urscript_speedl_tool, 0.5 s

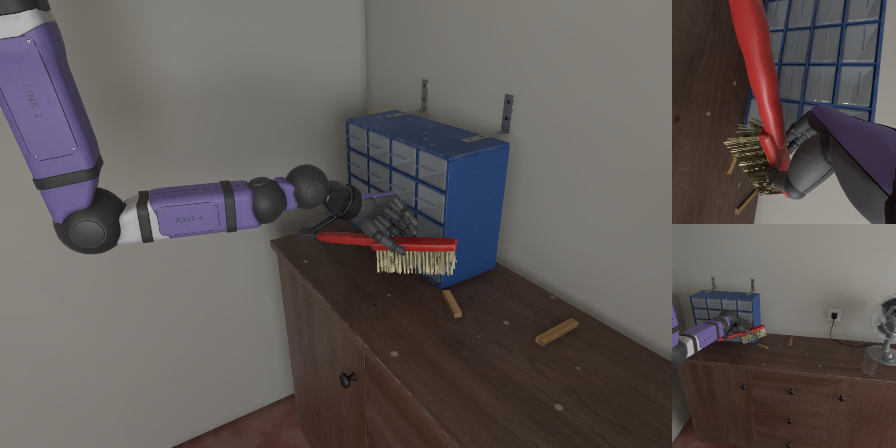R 108 430 775, 70 67 -25, 33 1 94, 30, tips 16 21 122, 20 66 123, 3 66 123, -13 59 119, -27 60 108. Camera 579, -2 44 90, 100 5 0

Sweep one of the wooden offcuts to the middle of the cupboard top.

speedl(in_tool([0.012, -0.028, 0.026, -0.20, 0.00, -0.37]), a=5)
rq_move(213)
set_thumb([0.000, 0.013, -0.006])
set_index([0.001, -0.010, -0.003])
set_middle([0.001, -0.006, -0.002])
set_ring([0.000, 0.000, 0.000])
set_little([0.000, 0.000, 0.000])
